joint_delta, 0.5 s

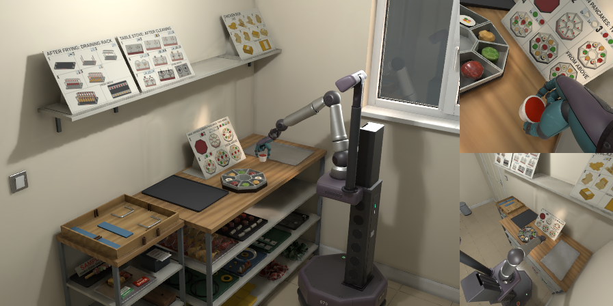R joints 31 25 38 105 -8 20 -15, 570 52 91, 0 0 -100, 94 35 0, 32, tips 15 14 124, 15 77 125, 6 44 63, -10 42 56, -22 42 51. Torso joints 609. Base. Camera -1119 2803 1406, 53 -76 -37, -82 -57 0

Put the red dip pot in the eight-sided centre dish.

R089486269466365500842485t501511499i501490499m500500500r500501500l501499500 B500500500
